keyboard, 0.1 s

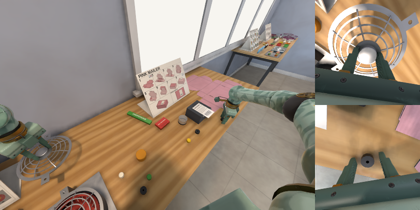R 434 569 486, 0 100 0, 31 0 95, 50. L -468 443 207, 0 100 0, 26 0 97, 39. Base. Camera 1384, 0 67 74, 100 0 0

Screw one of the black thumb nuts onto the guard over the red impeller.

R> d1 x40 L> x10
